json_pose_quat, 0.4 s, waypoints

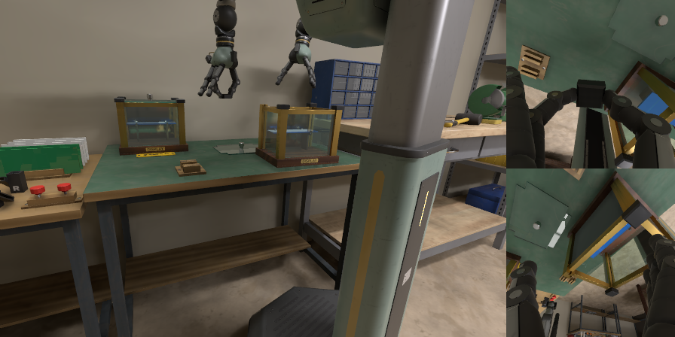R 416 -223 1074, -10 28 -95, -93 -38 -1, 126, tips 0 -75 145, 23 74 147, 0 74 147, -23 74 147. L 450 102 1020, -1 0 -100, 7 -100 0, 25, tips 0 22 144, 23 -86 142, 0 -21 145, -23 -84 143. Base. Camera -314 620 1027, 72 -62 -29, -65 -76 3
{"right": {"position": [0.416, -0.223, 1.074], "rotation": [0.090, -0.821, 0.550, 0.124], "gripper": 0.126, "thumb": [0.000, -0.075, 0.145], "index": [0.023, 0.074, 0.147], "middle": [0.000, 0.074, 0.147], "ring": [-0.023, 0.074, 0.147]}, "left": {"position": [0.450, 0.102, 1.020], "rotation": [0.002, -0.999, -0.037, 0.004], "gripper": 0.025, "thumb": [0.000, 0.022, 0.144], "index": [0.023, -0.086, 0.142], "middle": [0.000, -0.021, 0.145], "ring": [-0.023, -0.084, 0.143]}, "base": [0.000, 0.000, 0.000]}

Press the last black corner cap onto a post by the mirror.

{"right": {"position": [0.415, -0.224, 1.074], "rotation": [0.091, -0.821, 0.550, 0.124]}, "left": {"position": [0.433, -0.002, 1.019], "rotation": [-0.001, -0.996, 0.091, 0.002], "gripper": 0.010, "thumb": [0.000, -0.010, 0.127], "index": [0.023, -0.088, 0.140], "middle": [0.000, 0.026, 0.115], "ring": [-0.023, -0.087, 0.141]}}
